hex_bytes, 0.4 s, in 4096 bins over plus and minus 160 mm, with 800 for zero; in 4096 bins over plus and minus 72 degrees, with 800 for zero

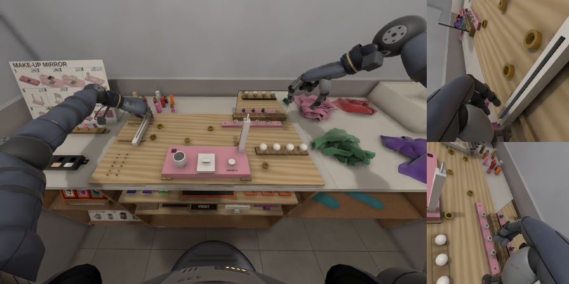R 306 271 430, 0 100 0, -77 0 64, 54, tips 15 13 124, 23 82 126, 6 81 125, -10 41 66, -21 39 59. L -345 456 585, 0 86 50, -100 0 1, 23, tips 14 -21 124, 15 -73 126, 7 -43 74, -10 -40 66, -22 -39 60. Base. Head 0 48. Camera 1306, 0 74 67, 100 0 0

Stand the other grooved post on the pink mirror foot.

80080080080080080070B8008008008008008008008008008008008008008008008317FE859800800800C49800800800800800800800800800800800800800800800800800800800800
